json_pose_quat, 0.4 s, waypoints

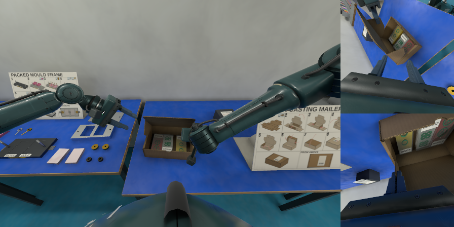R 453 -85 145, 70 -3 -72, 6 100 2, 2. L 449 188 212, 18 -67 -72, -36 64 -68, 54. Base. Head 2 40. Camera 114 4 546, 76 3 -64, 4 -100 0
{"right": {"position": [0.453, -0.085, 0.145], "rotation": [0.375, 0.033, 0.926, -0.003], "gripper": 0.002}, "left": {"position": [0.449, 0.188, 0.212], "rotation": [0.014, -0.207, 0.904, -0.373], "gripper": 0.054}, "base": [0.000, 0.000, 0.000], "head": [0.042, 0.701]}

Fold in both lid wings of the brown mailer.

{"right": {"rotation": [0.378, 0.034, 0.925, -0.005], "gripper": 0.000}, "left": {"position": [0.451, 0.181, 0.218], "rotation": [-0.140, -0.265, 0.818, -0.491]}}
